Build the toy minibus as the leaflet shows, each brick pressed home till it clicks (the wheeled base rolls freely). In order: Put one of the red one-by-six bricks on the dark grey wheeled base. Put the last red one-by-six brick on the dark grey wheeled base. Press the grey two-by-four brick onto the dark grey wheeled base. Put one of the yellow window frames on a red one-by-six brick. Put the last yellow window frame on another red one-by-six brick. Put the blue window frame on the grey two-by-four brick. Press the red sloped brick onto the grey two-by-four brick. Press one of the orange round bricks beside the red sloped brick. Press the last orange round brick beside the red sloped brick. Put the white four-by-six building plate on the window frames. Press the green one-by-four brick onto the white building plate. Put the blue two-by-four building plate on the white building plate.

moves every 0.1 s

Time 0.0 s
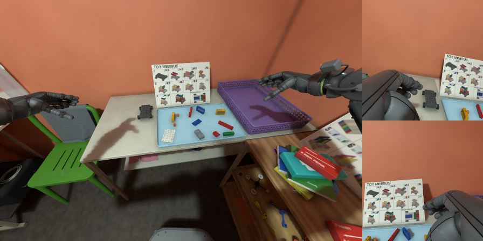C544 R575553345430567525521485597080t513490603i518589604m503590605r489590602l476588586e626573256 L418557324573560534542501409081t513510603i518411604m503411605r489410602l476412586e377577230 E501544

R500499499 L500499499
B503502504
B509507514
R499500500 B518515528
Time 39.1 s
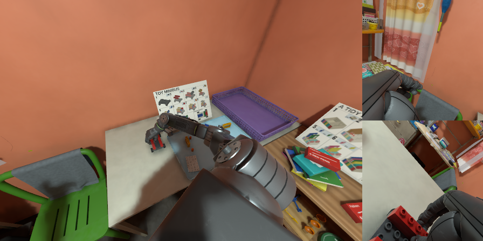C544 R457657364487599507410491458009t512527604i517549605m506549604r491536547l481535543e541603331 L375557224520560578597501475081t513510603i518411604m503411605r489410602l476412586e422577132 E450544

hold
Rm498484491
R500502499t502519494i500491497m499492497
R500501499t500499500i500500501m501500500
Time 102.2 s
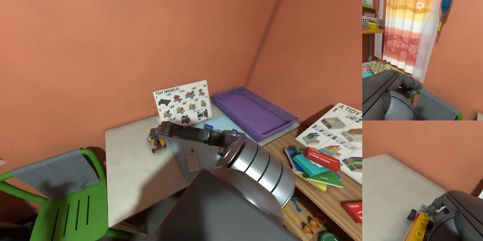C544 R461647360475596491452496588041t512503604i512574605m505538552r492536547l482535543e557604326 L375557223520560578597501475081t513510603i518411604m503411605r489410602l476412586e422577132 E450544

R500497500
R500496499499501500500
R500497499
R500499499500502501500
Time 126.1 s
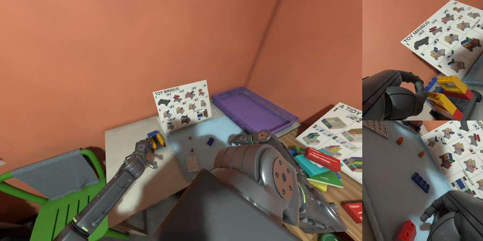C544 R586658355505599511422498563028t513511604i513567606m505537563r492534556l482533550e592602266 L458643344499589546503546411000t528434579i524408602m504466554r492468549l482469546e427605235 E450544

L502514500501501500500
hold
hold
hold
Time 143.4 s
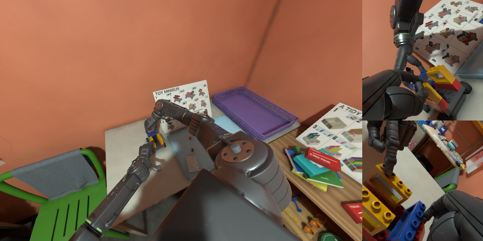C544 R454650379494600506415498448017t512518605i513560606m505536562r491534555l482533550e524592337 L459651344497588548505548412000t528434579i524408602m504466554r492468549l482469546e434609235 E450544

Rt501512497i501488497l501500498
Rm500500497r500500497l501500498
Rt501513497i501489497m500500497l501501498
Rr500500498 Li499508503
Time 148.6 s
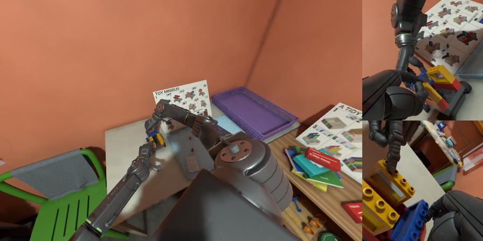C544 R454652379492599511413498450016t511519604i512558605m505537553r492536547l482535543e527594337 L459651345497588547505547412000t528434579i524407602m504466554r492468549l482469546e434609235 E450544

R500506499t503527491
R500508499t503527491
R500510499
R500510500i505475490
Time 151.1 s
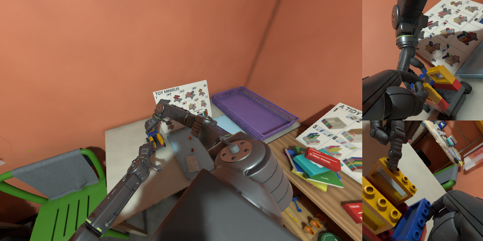C544 R454653379492599511413499451019t511517604i513560605m505537553r492536547l482535543e526594337 L459651345497588547505548412000t528434579i524408602m504466554r492468549l482469546e434609235 E450544

R500489499t501495500i500505500m500499503r500500501l500499502e504494504
R500480499i500505500m500500505r500498505l501498503e508491505
R501471498t501498500i500503500m500500505r500499504l500499504
R501468498m500500505l500499502
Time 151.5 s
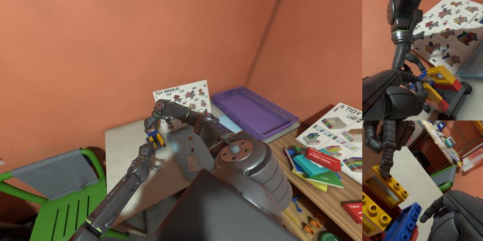C544 R454646379492599511413499451025t512513604i513565605m505537558r492535551l482533546e529592338 L459651344497588548505548412000t528434579i524408602m504466554r492468549l482469546e434609235 E450544

R501470499m500500504r500500502l500500501 Li499509502
R500475499m500500504l500500501
R500483499m500500502
Rr500500502l500500501
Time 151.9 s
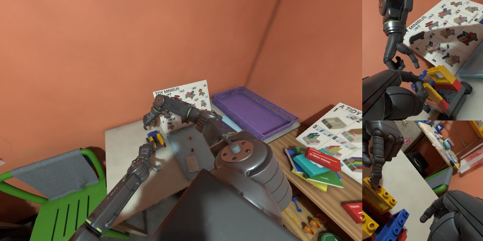C544 R454639379492599511413499451025t512513604i513565605m505537562r492534553l482533547e531589339 L459651345497588548505548412000t528434579i524408602m504466554r492468549l482469546e434609235 E450544

Rl500500501
Rr500499503l501499503
hold
Rl500500501 Li498508503
Ri500501500l500500501
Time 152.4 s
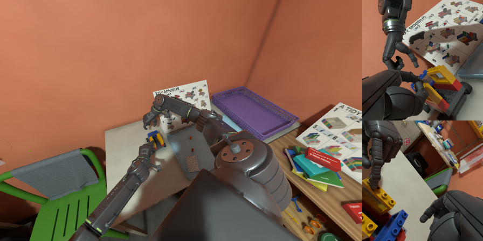C544 R454639379492599511413499451025t512513604i513565605m505537562r492533556l482533550e532589340 L459651344497588548505548412000t528434579i524408602m504466554r492468549l482469546e434609235 E450544

Rt501498501i500504501m500500504
Rt501490502i502512502m499503519
Rt501482501i504518501m498521536
Rt500480499i506516499m499541538
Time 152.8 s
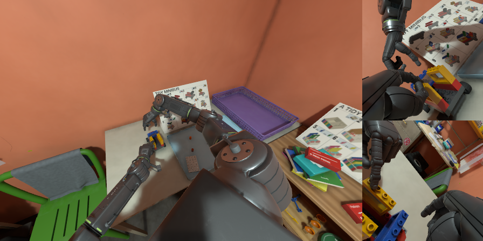C544 R454639379492599511413499451049t513501606i515579607m504545589r492533556l482532551e531589340 L459651344497588548505548412000t528434579i524408602m504466554r492468549l482469546e434609235 E450544

Rt500485497i506513497m500549524 Li499508502
Rt500492498m502533508
Rm502518501
Rm501507500
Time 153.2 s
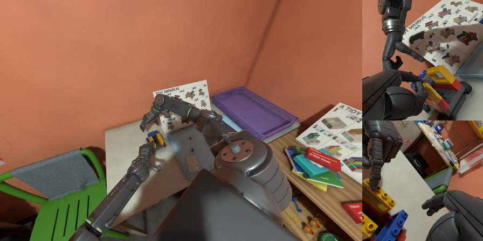C544 R454639379492599511413499451080t513489603i520589604m505587605r492533556l482532551e531589339 L459651344497588548505548412000t528434579i524408602m504466554r492468549l482469546e434609235 E450544

hold
R502499499t500503501i500493502m500497500
R510497499502502502500t500508501i500487501m500490500
R521495498504505504500t500511501i500484501m500488500
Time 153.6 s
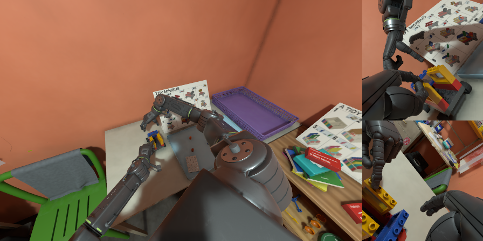C544 R456638379491599512413498451074t513494604i520580606m505583605r492533556l482532551e533589339 L460651344497588548505548412000t528434579i524408602m504466554r492468549l482469546e434609235 E450544

R536496498509508507500t500512501m500488500
R548497497512510509500t500511500i500489500m500488500 Li498509503
R556500496515511510500t500511500i500490500m500488500
R560501495515512509500t500511500i500495500m500489500
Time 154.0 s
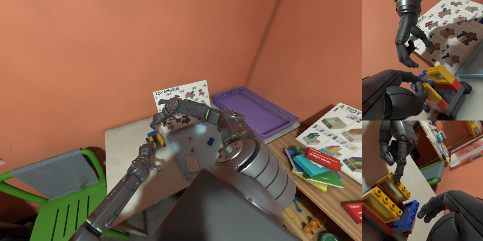C544 R470638379485595526408496461047t513508605i520566605m505569605r492533556l482532551e553588337 L459651344497588547505548412000t528434579i524408602m504466554r492468549l482469546e433609235 E450544

R563503495513513507500t500505500i500496500m500495500e570457487
R564505495508513504500t500503500m500496500
R563508497500513500500t500503500
R560510498492513497500t500501500l500500499
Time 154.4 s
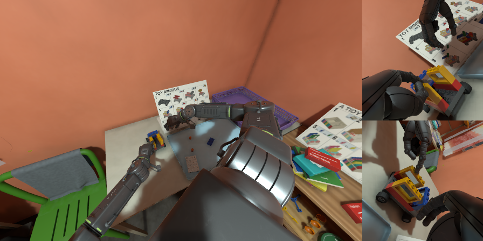C544 R490640379485592536403494475038t513513605i520564605m505563605r492533556l482532551e573573333 L459651345497588547505548412000t528434579i524408602m504466554r492468549l482469546e433609235 E450544

R553511500485512496500t500510498i499494499m500495498r500501498l500501498
R546511501481511495500t500502500i500499500m500499500r500501500l500500499
R540512502479510495500m500501500
R536513502478508495500r500500501l500500501
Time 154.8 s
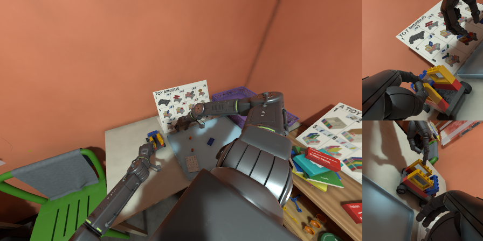C544 R505644379493598518401495488033t513516605i520562605m505562605r492534555l482533549e577564333 L459651345497588548505548412000t528434579i524408602m504466554r492468549l482469546e433609235 E450544

R533516502478507496500
R531519501478507496500i500501500 Li499508502
R527523501481506497500
R523527500484505498500
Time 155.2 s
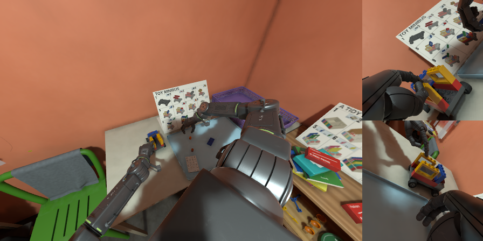C544 R515651379497600495400497496035t513515605i520563605m505563605r492534556l482533550e576571332 L459651344497588548505548412000t528434579i524408602m504466554r492468549l482469546e433609235 E450544

R516526499489504499500
R509523498
R504515498 Li499509503
hold
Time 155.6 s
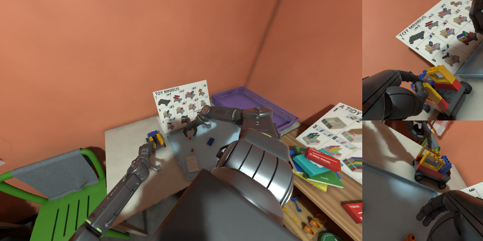C544 R518658379497599488400497499035t513515605i520563605m505563605r492534556l482533550e574579331 L459651344497588548505548412000t528434579i524408602m504466554r492468549l482469546e433609234 E450544

hold
hold
hold
R500505500500500499500t500504500i500497500m500497500
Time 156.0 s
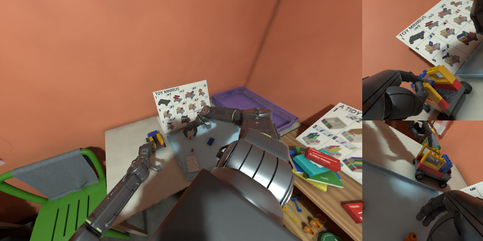C544 R518658379498599488400497499035t513515605i520563605m505563605r492534556l482533550e574580331 L459651344497588548505548412000t528434579i525408602m504466554r492468549l482469546e433609235 E450544

R500510500t500506500i500495500m500495500
R499513500i500495500 Li498508503
R499512499t500505500i500495500m500495500
R499508499t500505500i500495500m500495500
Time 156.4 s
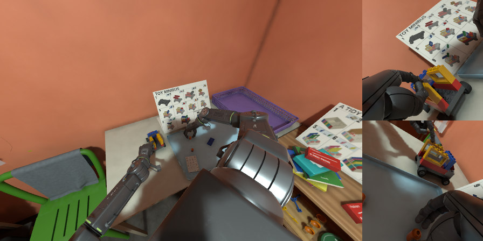C544 R518662379498599488400498499024t513521605i520558605m505558605r492534556l482533550e572583330 L459651344497588548505548412000t528434579i524407602m504466554r492468549l482469546e433609235 E450544

R500504499t500505500i500495500m500495500
Rt500505500i500495500m500495500
Rt500505500i500495500m500495500
Rt500505500i500495500m500495500
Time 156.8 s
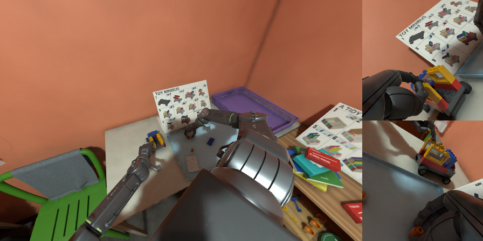C544 R518663379498599488400498499012t513527605i520552606m505552605r492534556l482533550e571584330 L459651344497588547505548412000t528434579i524407602m504466554r492468549l482469546e433609235 E450544

Rt500505500i500494500m500495500 Li499508502
Rt500503499i500498499m500499499
Rt500508497i499497498m500498498r500500499l501500499
Rt501512495i498496497m500496497r500500497l501500498 Li499508502
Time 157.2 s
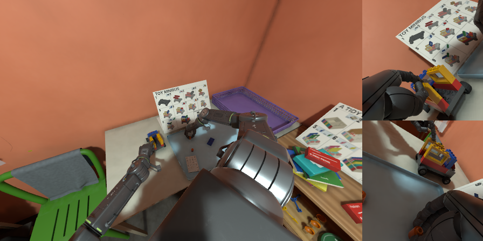C544 R518663379498599488400498499010t513528605i520551605m505551605r492534555l482533550e571584330 L459651344497588547505548412000t528434579i524408602m504466554r492468549l482469546e433609235 E450544

Rt501513495i498494498m499495498
R500497499l500500498
R500495499r500500498l500500498 Li498509503
R500491499t501510497i499493498m500494498r500500498
